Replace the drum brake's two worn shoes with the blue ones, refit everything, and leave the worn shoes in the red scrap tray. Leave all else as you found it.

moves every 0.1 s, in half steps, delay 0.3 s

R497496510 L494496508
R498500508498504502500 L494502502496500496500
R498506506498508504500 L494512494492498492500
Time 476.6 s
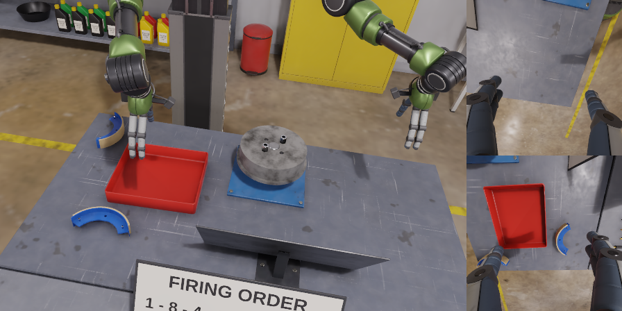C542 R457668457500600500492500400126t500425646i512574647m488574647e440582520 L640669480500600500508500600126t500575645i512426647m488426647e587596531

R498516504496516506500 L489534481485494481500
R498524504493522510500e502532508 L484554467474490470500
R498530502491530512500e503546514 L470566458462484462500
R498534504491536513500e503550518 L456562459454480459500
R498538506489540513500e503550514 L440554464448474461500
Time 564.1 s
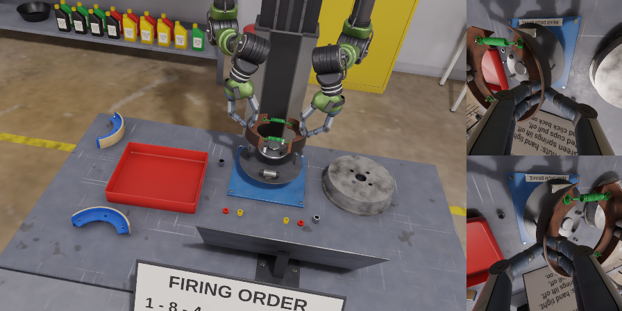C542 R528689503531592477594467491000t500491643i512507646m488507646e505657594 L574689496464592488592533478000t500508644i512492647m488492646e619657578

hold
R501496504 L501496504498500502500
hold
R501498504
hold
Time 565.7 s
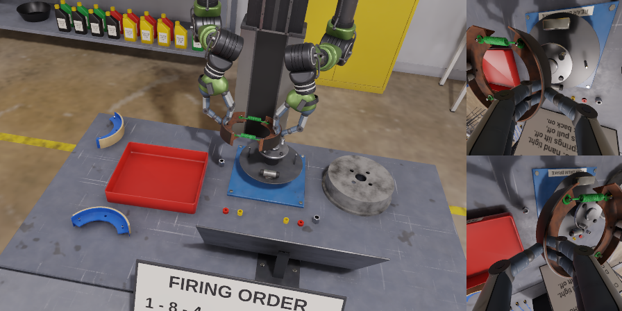C542 R508689505529592475593467486000t500491643i512507646m488507646e487657598 L554689495462592490590534473000t500508644i512492647m488492646e599657574

B510437467
B510439468
B510444471
B509450474
B507459478
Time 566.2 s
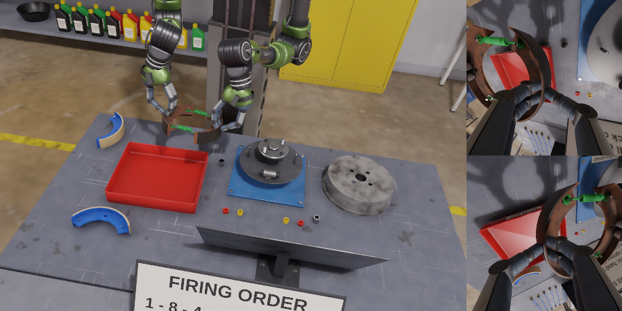C542 R464689513527592472591466476000t500491643i512507646m488507646e453657608 L508689497462592494586534463000t500508644i512492647m488492646e562657571

B506468483
B504478489
B502488494
hold
Rt500524487m500477487
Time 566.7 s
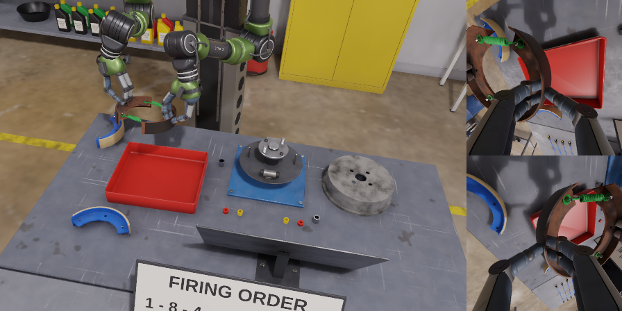C542 R425689524524592469588466466000t500491643i512507646m488507646e429657618 L468689504462592498582533454000t500508644i512492647m488492646e535657571

hold
hold
hold
hold
hold
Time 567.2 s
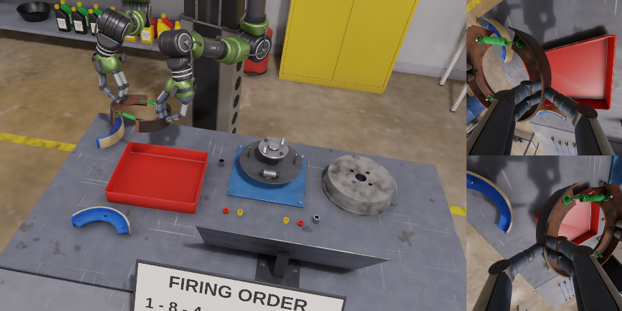C542 R423689525523592469588466466000t500491643i512507646m488507646e426657619 L465689504461592498582534453000t500508644i512492647m488492646e531657571

hold
hold
hold
Lt500475485m500526484
R502498499 L502498499
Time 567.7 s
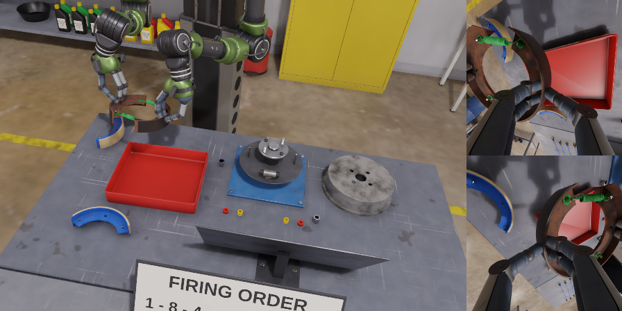C542 R422689525523592469588466465000t500491643i512507646m488507646e426657619 L464689504461592498582534453000t500508644i512492647m488492646e531657571

R511508486502502499500 L510508482502502499500
R523522468504504498500 L519522460504504498500
R535538447505508497500 L531538433505508497500
R545546431506510495500 L539548416507510497500
R549552425508510494500 L543552407507510497500
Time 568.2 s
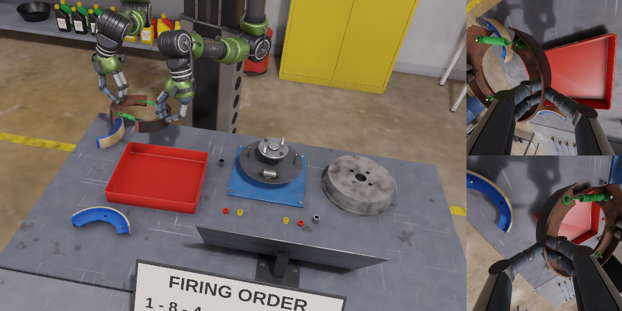C542 R423690524523592469587466465000t500491643i512507646m488507646e426657618 L465689504461592499582534453000t500508644i512492647m488492646e531657571

R551554424508510494500 L543554407509510496500
R548558427510510493500 L541558413508510494500
R544564433512510492500t500523487m500477486 L537564417512510492500
R539572440513510490500 L530574427514508491500
R531580448513510490500 L524580436514508491500
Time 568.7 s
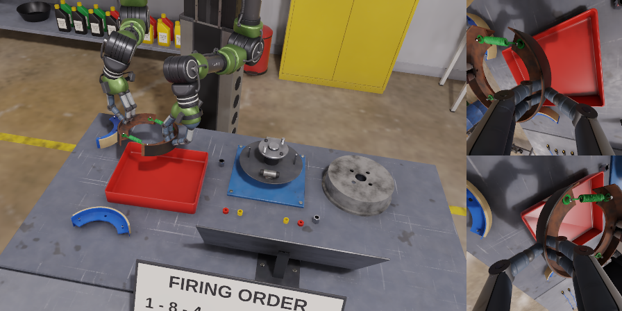C542 R432700510524593473584466458000t500491643i512507646m488507646e427657603 L472700486464593507579535449000t500508644i512492647m488492646e524657564

R519582465510506493500 L516582458510506493500
R510582482 L510580478
R504570498501502497500 L505570496501500497500
R500558504 L502558504t500475486
R498542505 L500542504
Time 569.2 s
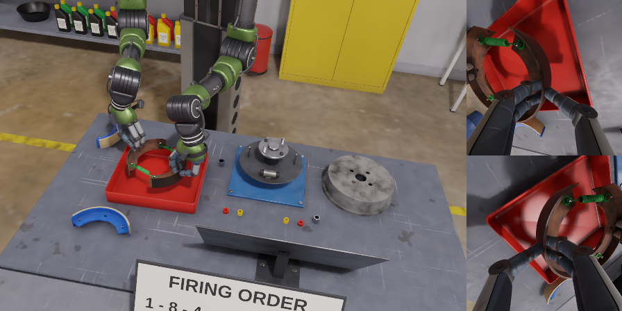C542 R440717497528594480579466449000t500490643i512507646m488507645e429653585 L479717471470594518577535447000t500508644i512492647m488492646e518655549

R497532503 L499530503
R499518503500500500500 L498518501
hold
L501500502
hold
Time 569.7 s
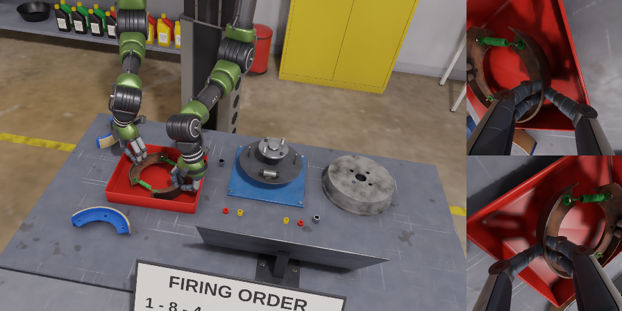C542 R440730497529594481578465448000t500490643i512507646m488507645e429652582 L479729470471594519578535448000t500508644i512492647m488492646e517655546

hold
hold
hold
R496496502 L499496503
hold
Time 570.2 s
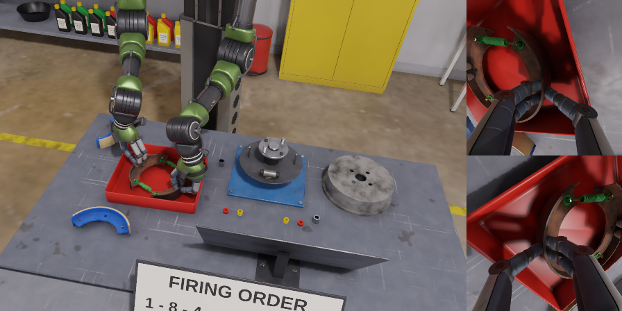C542 R440731497529594481578466448000t500490643i512507646m488507645e430652582 L479731470471594519578534448000t500508644i512492646m488492646e517655546

hold
hold
R499500503t500519491i500482491m500481489 L499498503t500480490i500519490m500522488
Rt500507497i500493497m500492496 Lt500492497i500508497m500509496
Rt500499500i500501500m500501500 Lt500501500i500499500m500499500
Rt500498500i500502500m500502500 Lt500502500i500498500m500498500
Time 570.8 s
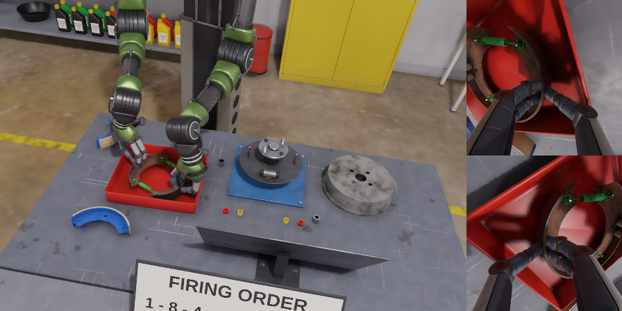C542 R440731496529594481578466448000t500490643i512507646m488507645e429652582 L479731470471594519578534448000t500508644i512492646m488492646e517655546

Rt500497500i500503500m500503500 Lt500503500i500497500m500497500
Lt500504499i500497499m500497499
Rt500498500 Lt500506500i500495499m500496499
Ri500504500m500504500 Lt500504501i500496500m500496500
R501496502i500504500 L500496504
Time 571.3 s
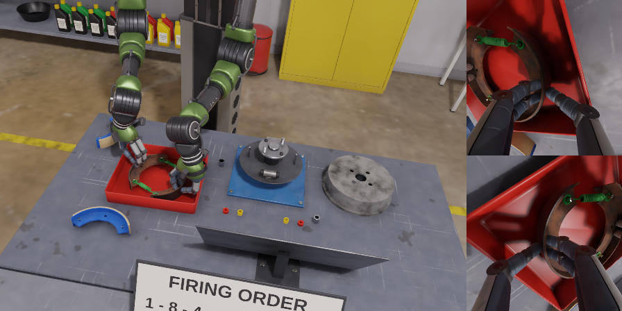C542 R440731496529594481578466448006t500487644i512510646m488510646e429652582 L479731470471594519578535448006t500511645i512489647m488489647e517655546

R501484502 L500484504t500501501
R501468502 L499468503
R499456503t500499501i500501500 L501456502
R498448505t500498501i500501500m500501500 L498450505t500503500i500497500m500497500
R492436517501498502500 L488452526500496500500t500505500i500495500m500495500
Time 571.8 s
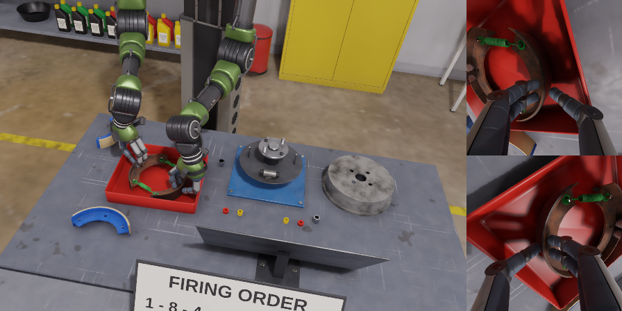C542 R440730496529594481578466448011t500486644i512514646m488514646e429652582 L479729470471594519578535448014t500516646i512485647m488485646e517655546

R482422533500496504500t500499501m500501501 L471458553499490498500i500496500m500496500
R461412558499492507500 L452468588499482498500
R441410582495490509500i500501500 L436478615499476498500
R420430603496488511500 L421486631500474500500
R405458614501490513500 L413492630500476500500
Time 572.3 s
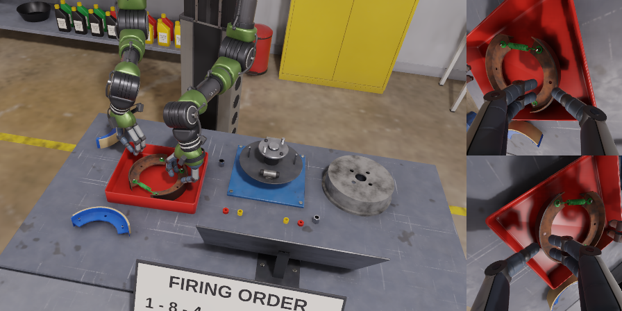C542 R439719498528594481579466449014t500484645i512515646m488515646e429653586 L477721473471594518579534449022t500520646i512481647m488481646e518656550

R396482618508490512500 L403494624503478501500
R393496617512492512500 L395498617503480501500
R393500617511492510500 L388500611503484501500
R397500620509490511500 L385500608501486502500
R402500627507488515500 L385498608501486502500
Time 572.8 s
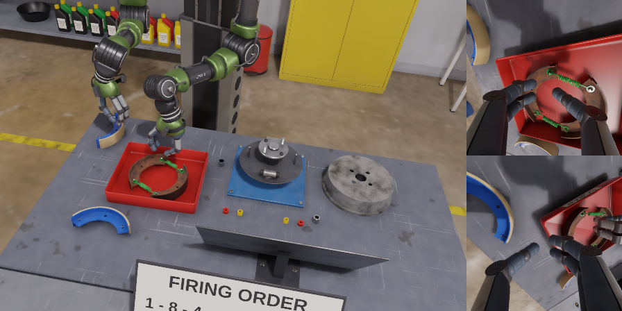C542 R420705521522596483585473455015t500484646i512516646m488515647e426657606 L458717501469594511588533465024t500521646i512480647m488480646e522657562

R410500634508486516500 L382498607501486502500
R421500640508484518500 L386500605503486501500
R432500644508484518500 L389498599503486501500
R443500643508482518500 L407498585502488504500
R452500639510482517500 L429498566502492504500
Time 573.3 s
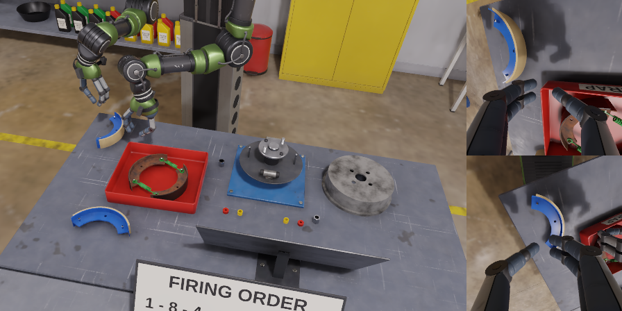C542 R398706548514599491591484461015t500484646i512516646m488515647e430656626 L434718524468594507591533475024t500521646i512480647m488480646e515657561

R463500616509484516500 L458498539
R473498590509488514500 L482498519503498501500
R486498555504492509500
R493498528
R498500510
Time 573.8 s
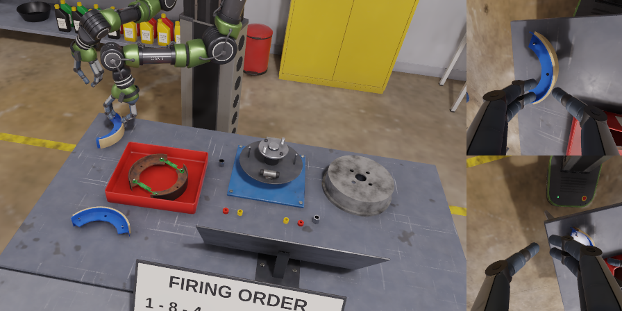C542 R386706576503600498596496472015t500484646i512516646m488515647e445650645 L417718539466594506592534482024t500521646i512480647m488480646e504654561

R500500504501500502500 L502500499
R501500502
hold
hold
hold
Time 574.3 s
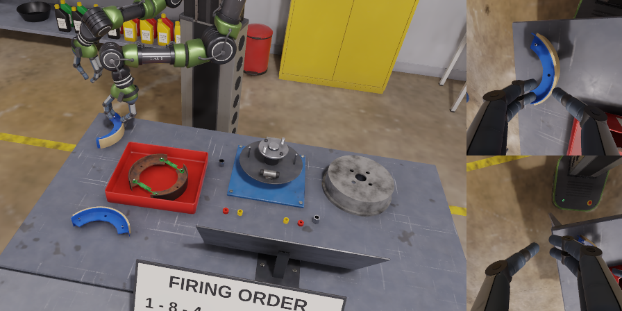C542 R384705581500600500597500474015t500484646i512516646m488515647e450647648 L417718539466594506592534482024t500521646i512480647m488480646e503654560

hold
R504500500 L504500498
R506500499
hold
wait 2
L506524504
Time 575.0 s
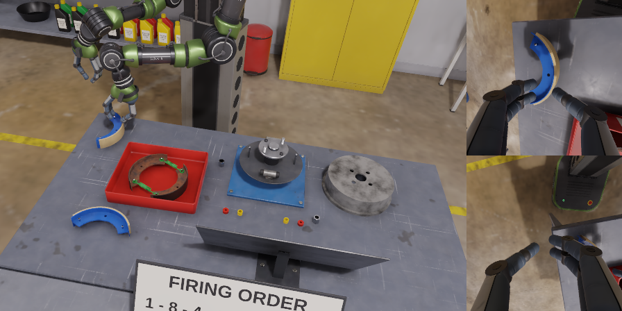C542 R385706581500600500597500474015t500484646i512516646m488515647e450647648 L417718539466594506592534482024t500521646i512480647m488480646e503654560

L508546507
L508560507
L507556506
L503550503
L503540503
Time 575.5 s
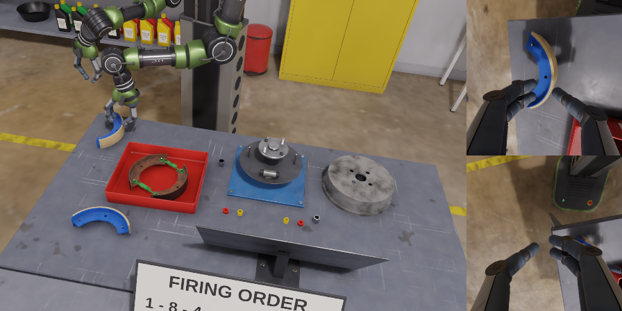C542 R385706581500600500597500474015t500484646i512516646m488515647e450647648 L418721539466594506592534482024t500521646i512480647m488480646e503654561

L503526501
hold
hold
Lt500495500i500505500m500504500
Lm500505500
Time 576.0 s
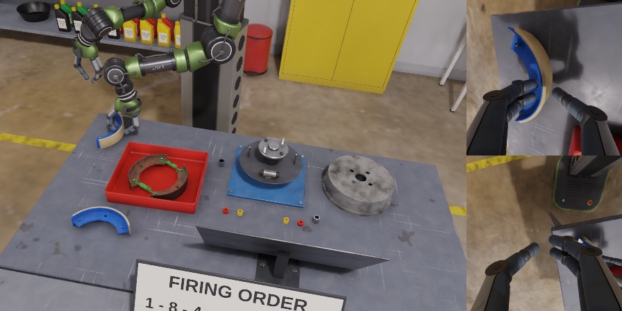C542 R385706581500600500597500474015t500484646i512516646m488515647e450647648 L418732540466594506592534482024t500521646i512480647m488480646e502654560

Lt500495500i500505500
Lt500495500i500505500m500505500
Lt500495500i500505500m500505500
Lt500495500i500506500m500505500
Lt500495500i500506500m500505500
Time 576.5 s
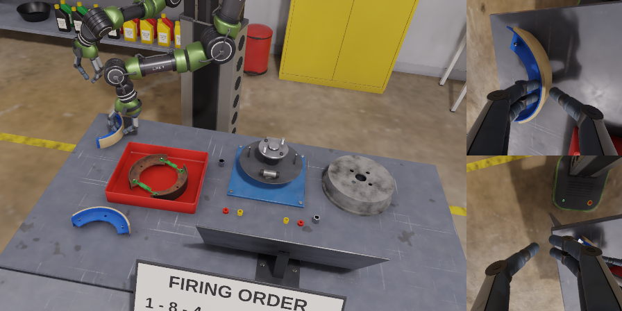C542 R385706581500600500597500474015t500484646i512516646m488515647e450647648 L418732540466594506592534482014t500516646i512485647m488484646e502654560

Lt500499499i500501499m500501499
Lt500488494i500509495m500509496
Lt500477487i500518491m500517492
Lt500471482i500524487m500523488
hold
hold
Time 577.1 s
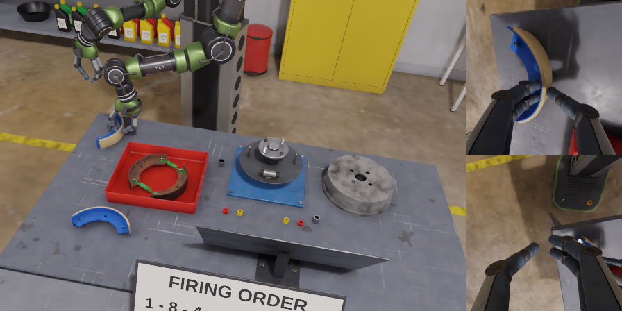C542 R385706581500600500597500474015t500484646i512516646m488515647e450647648 L418732540466594506592534482005t500511645i512489647m488489646e502654560

Lt500474484
Lm500523488
L501494502
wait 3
R503478501 L503482501
R503458501 L503464501
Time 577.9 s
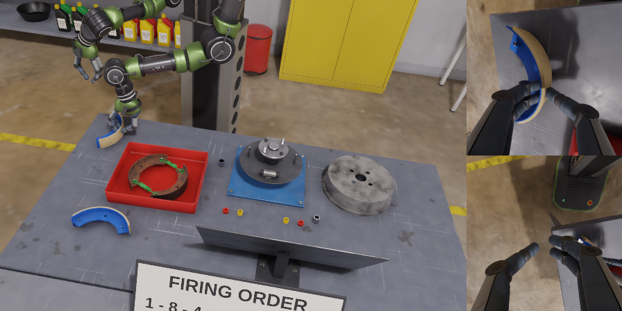C542 R385706581500600500597500474015t500484646i512516646m488515647e450647648 L418732540466594506592534482002t500509644i512490646m488490646e502654560

R503444501 L503438501
R503446501 L503416501498500505500
R503460501 L505388502494502516500
L505370502491504528500
L507362501488506536500
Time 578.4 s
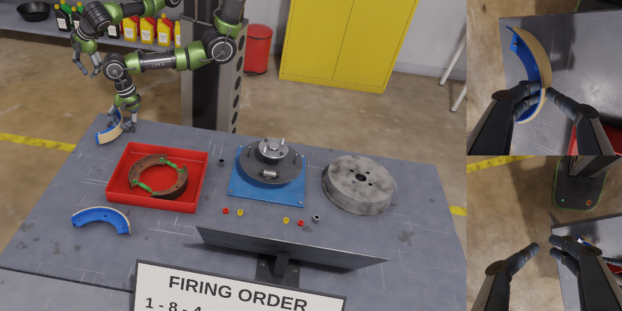C542 R385699581500600500597500474015t500484646i512516646m488515647e450647649 L418725540466594506592534482002t500509644i512490646m488490646e503654561

L507368501487508539500
L508390503488508536500
L505416502490506531500t500475485i500524487
L503450501492504521500
hold
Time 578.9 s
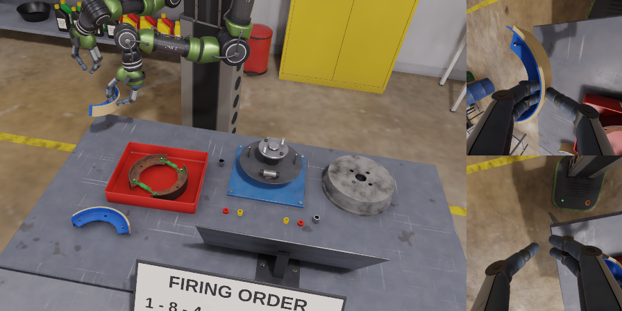C542 R385695581500600500597500474015t500484646i512516646m488515647e450647648 L418698540447585501582551476002t500509644i512490646m488490646e514657564

hold
L501498502
hold
hold
hold
hold
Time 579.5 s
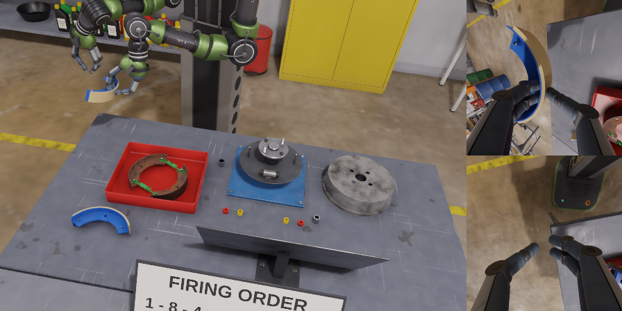C542 R385696581500600500597500474015t500484646i512516646m488515647e450647648 L418690540438578499575559471002t500509644i512490646m488490646e521657565

L501500502
L501502502
hold
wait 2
R501500502
R501506502e500508500 L503504501e500508500
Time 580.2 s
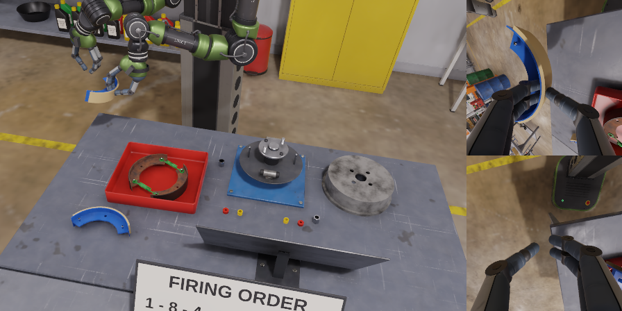C542 R385696581500600500597500474015t500484646i512516646m488515647e450647648 L418691540438578499575559471002t500509644i512490646m488490646e521657565

R503520501e500522500 L503518501e500522500
R503538501e500538500 L503536501e500538500
R503552501e501548502 L503552501t500475486m500524487e503548501
R501562502e501552502 L503560501501500502500e503552501
R501562502e500552500 L503560501e503554501
R503556501e500552500 L503554501e502554499
R503552501e500552500 L503550501e500552500
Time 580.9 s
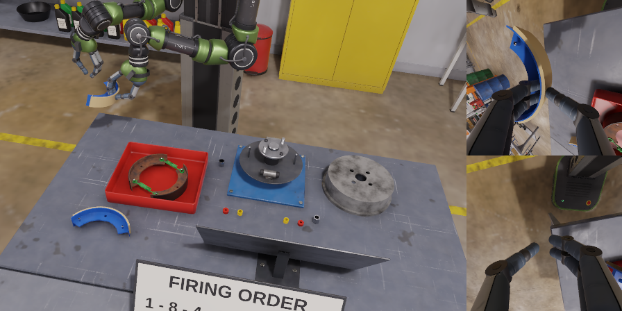C542 R385701581500600500597500474015t500484646i512516646m488515647e450653648 L418697540438578499575559471002t500509644i512490646m488490646e521662565

R503550501e500552500 L503550501e500552500
R501552502e500552500 L503550501e500552500
R501550502e500552500 L503548501e500552500
R503550501e500552500 L503548501e498552501
R503546501e500552500 L503544501e497552499
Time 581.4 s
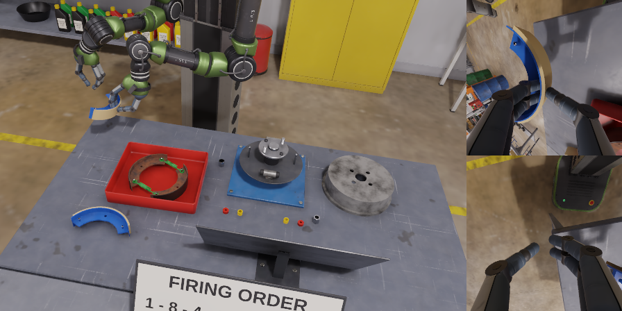C542 R385714581500600500597500474015t500484646i512516646m488515647e450664648 L418709540438578499575560472002t500509644i512490646m488490646e522674565

R503536501e499554498 L501536502e496552500
R500522500 L500520500
R500508500
hold
hold
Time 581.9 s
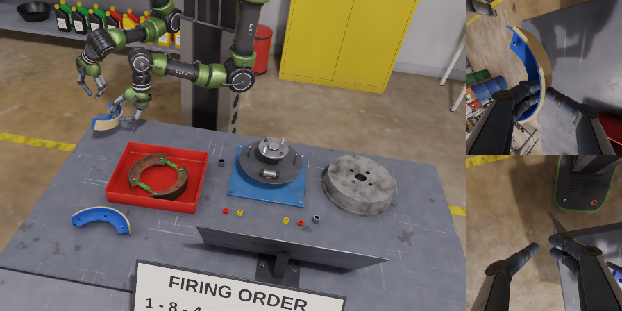C542 R385724581500600500597500474015t500484646i512516646m488515647e450675648 L418720540438578499575560472002t500509644i512490646m488490646e521685565

hold
R503500501 L511482482
L522466457500500500500
L534450425497500503500
L543446403494500507500
L553452385494500505500
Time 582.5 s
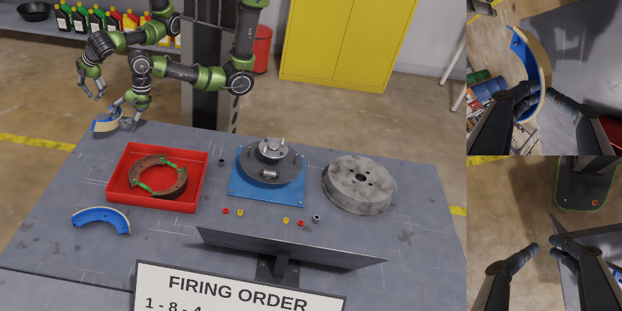C542 R385725581500600500597500474015t500484646i512516646m488515647e450677648 L418720539438578499575560472002t500509644i512490646m488490646e521687565

L557464375492500502500
L557478370494498496500t500476487i500524487
L557488366496498491500
L557494366497496488500
L557496366499496487500
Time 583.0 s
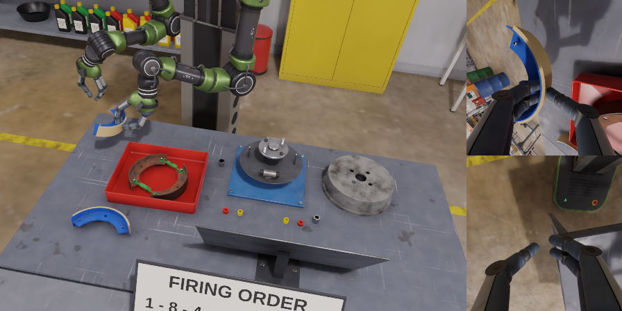C542 R385726581500600500597500474015t500484646i512516646m488515647e450677648 L426711521436577498574561470002t500509644i512490646m488490646e521687564

L557498366500496487500
L559498365501496484500
L559496365501496484500
L559496365503496483500
L557496366506496484500
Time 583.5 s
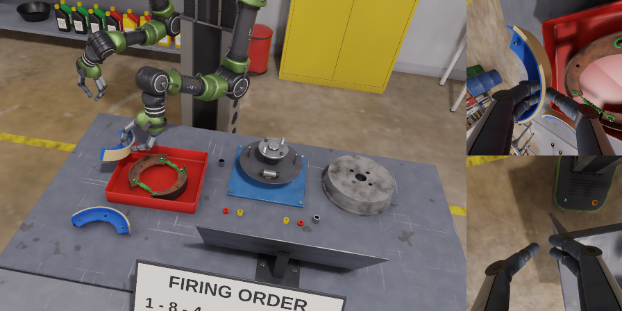C542 R385726581500600500597500474015t500484646i512516646m488515647e450677648 L438709492441581495578555470002t500510644i512491646m488490646e514686555

L557496366510494482500
L557498366514492483500
L557500366518492481500
L556514368517492484500
L554530374511494486500
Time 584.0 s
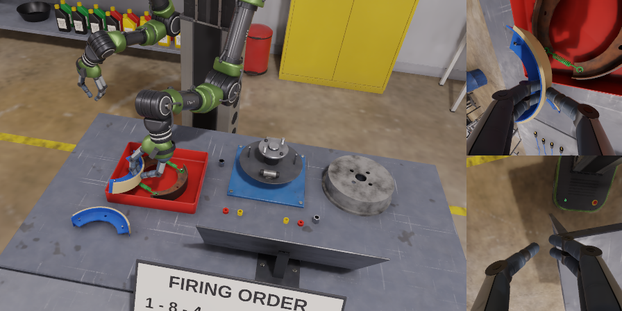C542 R385726581500600500597500474015t500484646i512516646m488515647e450677648 L452710460453588498585545474002t500510644i512491646m488490646e507680535

L551550386506496489500
L544562400502496490500
L534560425
L522548448498498496500
L512528473
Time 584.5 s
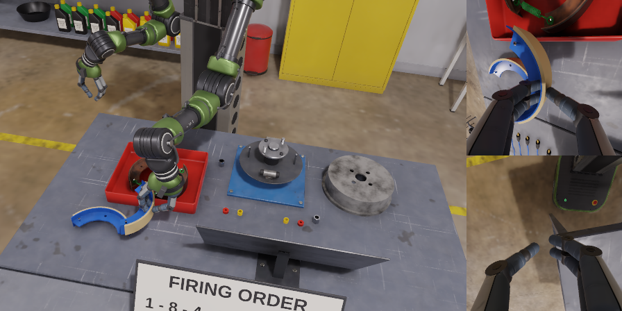C542 R385726581500600500597500474015t500484646i512516646m488515647e450677648 L462714434462593505591538483002t500510644i512490646m488490646e502665511

L506512489
Lm500524486
hold
hold
hold
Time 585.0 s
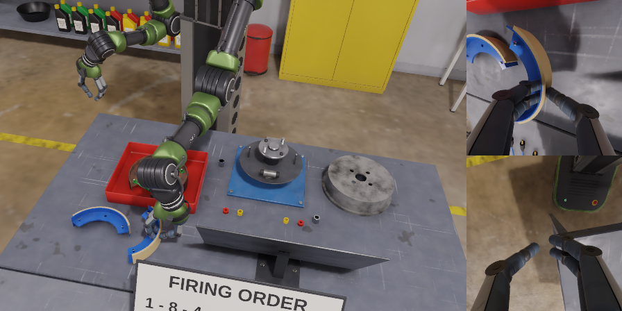C542 R385725581500600500597500474015t500484646i512516646m488515647e450677648 L468725420466594506593534484002t500510644i512490646m488490646e501655500

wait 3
L500494504
hold
L499494503
hold
hold
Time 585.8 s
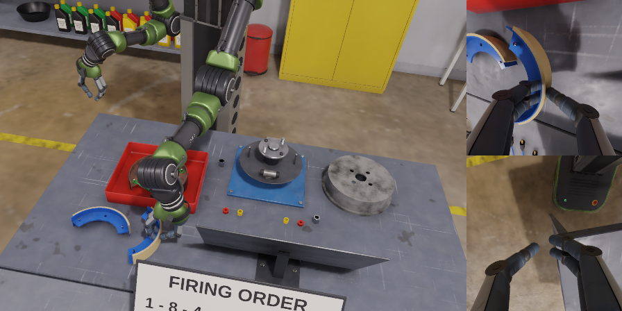C542 R385726581500600500597500474015t500484646i512516646m488515647e450677648 L468725420466594505593534484002t500510644i512491646m488490646e501655500

hold
L502510504499500498500
L503524503501502497500
L503532503
L503528501
L503522501
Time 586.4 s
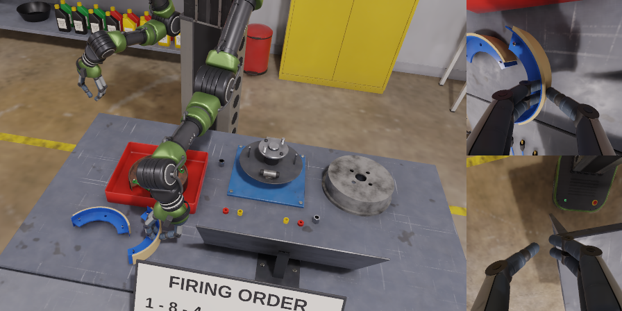C542 R385726581500600500597500474015t500484646i512516646m488515647e450677648 L468725420467594505593534484002t500510644i512491646m488490646e501655500

L501516502
hold
L502502504
hold
hold
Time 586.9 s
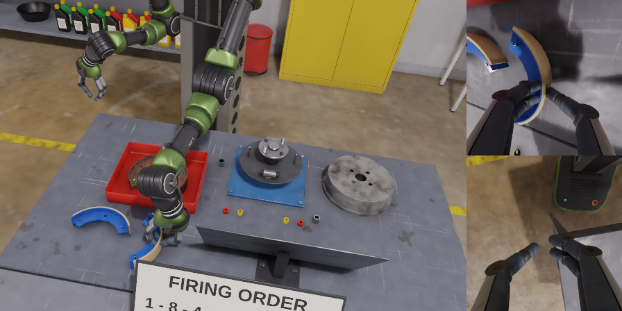C542 R385726581500600500597500474015t500484646i512516646m488515647e450677648 L469732420468594506593533483002t500510644i512490646m488490646e500653498

L501500502499500498500t500487494i500513494m500513494
Lt500499500i500501500m500500501
Lt500501500i500499500m500499500
L502502504t500503500i500498500m500498500
Lt500504499i500497499m500497499
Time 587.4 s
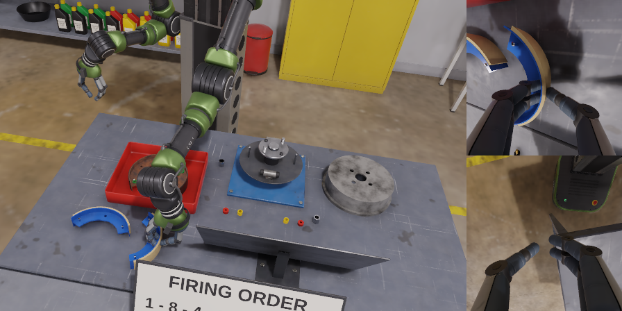C542 R385726581500600500597500474015t500484646i512516646m488515647e450677648 L468732420468595506593533483003t500510644i512490646m488490646e500652498

hold
Lt500502500
Li500499500
L501490502
L501478502
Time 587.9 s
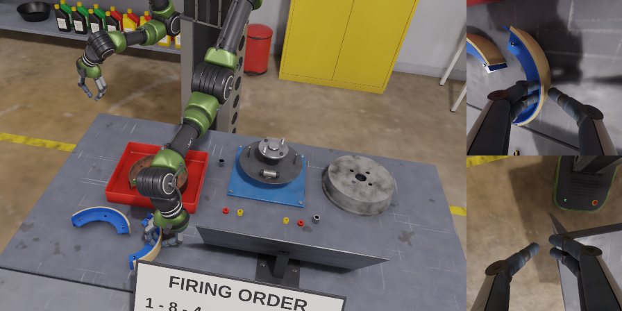C542 R385726581500600500597500474015t500484646i512516646m488515647e450677648 L469733420468595506593532483011t500514644i512486646m488486646e500652498

L501466502
L502460504t500501500i500499500
L502446504t500502501m500499501
L503424505498500501500i500498501
L505396511496502502500m500499501
